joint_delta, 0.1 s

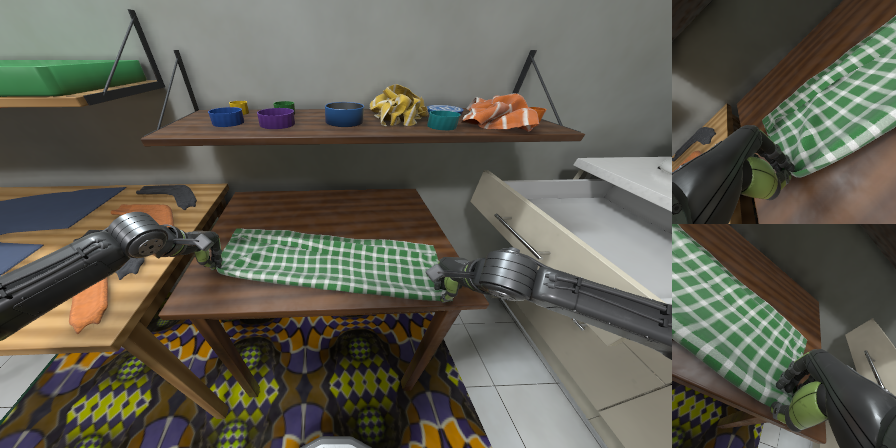R joints 68 69 -78 127 45 -71 68, 444 -264 766, 1 0 -100, 100 -7 1, 19, tips 15 30 125, 21 62 126, 4 66 125, -13 58 122, -28 58 109. L joints 61 68 -61 108 61 -62 34, 511 325 787, 0 0 -100, -99 11 0, 0, tips 12 -44 122, 21 -51 126, 4 -52 125, -12 -47 122, -27 -49 109. Torso joints 262. Base. Head 0 38. Camera 107 1 1244, 79 0 -62, 0 -100 0

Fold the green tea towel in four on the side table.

R496499497499501500501490t500506500i500494500m500496500r500494500l500494500 Lt506473486i498518492m501509496r500499500l500499500 E500499
